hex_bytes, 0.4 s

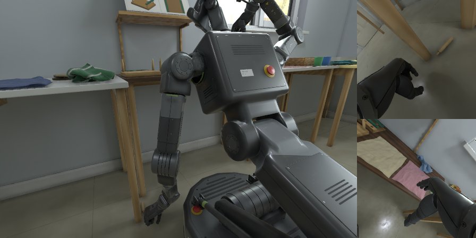R 336 -106 1033, 0 100 0, -41 0 91, 96, tips 15 -12 123, 21 106 124, 4 106 125, -13 107 122, -28 104 102. L -161 801 674, 0 100 0, 100 0 4, 19, tips 15 -23 124, 16 -71 126, 7 -44 75, -10 -40 66, -22 -39 60. Base. Camera 848, -1 32 95, 100 3 0

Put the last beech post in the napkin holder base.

7E680980B8008008000008008008008008008008008008008008008008008008008038027F7800800800CD0800800800800800800800800800800800800800800800AD54AF800
